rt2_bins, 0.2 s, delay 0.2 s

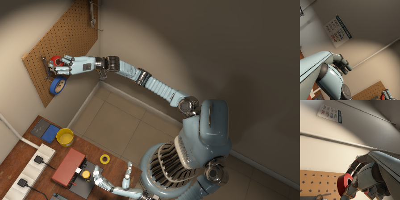R 654 -500 533, 57 -77 -30, 80 43 42, 53, tips 16 57 128, 26 126 127, 6 127 127, -10 64 58, -22 63 51. L 544 28 520, -17 -98 9, -98 18 6, 108, tips 16 -23 126, 25 -155 127, 7 -155 127, -11 -156 122, -28 -156 103. Camera 655 203 1637, -29 -34 -90, -93 32 18

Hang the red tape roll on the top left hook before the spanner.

0 133 120 120 127 126 130 164 128 128 128 128 128 128 128 128 128 128 128 128 128 128 128 128 128 128 128 128 128 0 128 128 128 128 128 128 128 128 128 128 128 128 128 128 128
